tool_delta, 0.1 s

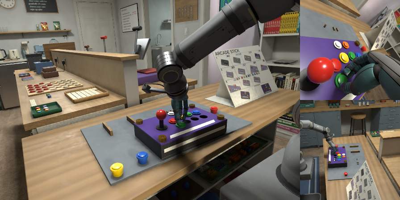R 84 266 586, 0 100 0, 49 0 87, 19, tips 13 22 105, 20 54 106, 5 54 105. Base. Camera 358, -2 31 95, 100 6 0

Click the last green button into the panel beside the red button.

R500499501500500500495t500504499i499497499m500498499 B500500500
